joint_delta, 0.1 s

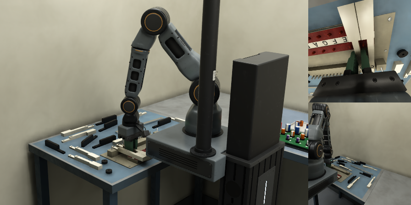R joints -32 31 139 -2 10 34, 301 150 38, 0 -1 -100, 1 100 -1, 12. Torso joints 589. Base. Camera -815 1280 735, 63 -72 -30, -75 -67 2

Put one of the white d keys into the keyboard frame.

R500500500499500501515 B500500500
